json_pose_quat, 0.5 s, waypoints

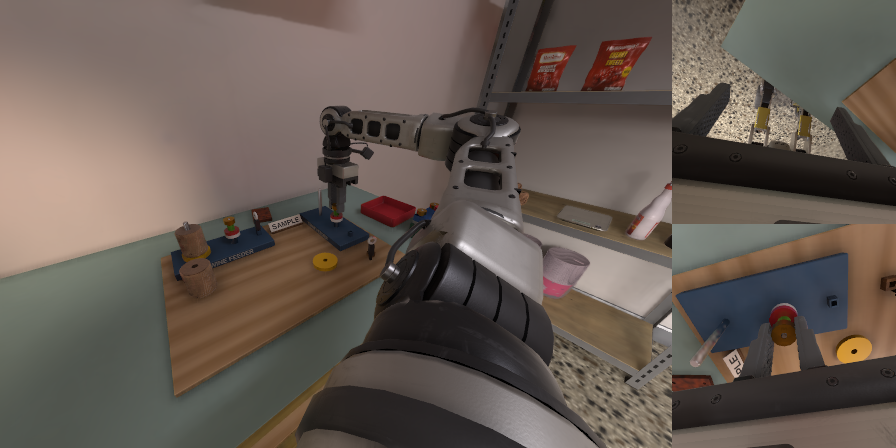R 313 -579 90, 0 0 -100, -88 48 0, 24. L 429 91 287, 0 0 -100, 0 -100 0, 110. Base. Head -65 30. Camera 79 -82 347, 37 -78 -50, -90 -43 0
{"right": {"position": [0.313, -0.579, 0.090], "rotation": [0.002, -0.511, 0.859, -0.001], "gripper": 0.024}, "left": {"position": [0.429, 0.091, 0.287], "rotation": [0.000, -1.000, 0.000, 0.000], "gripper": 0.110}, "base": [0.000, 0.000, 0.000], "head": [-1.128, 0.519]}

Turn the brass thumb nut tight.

{"right": {"rotation": [0.002, -0.552, 0.834, -0.001], "gripper": 0.014}}
